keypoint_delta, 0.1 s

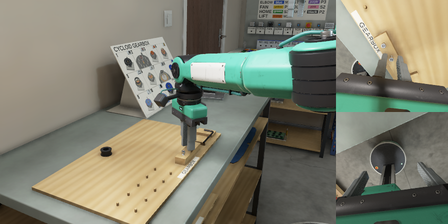R 498 25 1219, 0 100 -1, 62 1 78, 110. L 56 356 743, 1 100 0, -44 0 90, 22. Base. Camera 403, 0 33 94, 100 0 0

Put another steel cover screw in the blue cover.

R500500500 L501499500509501480490501519 B500500500
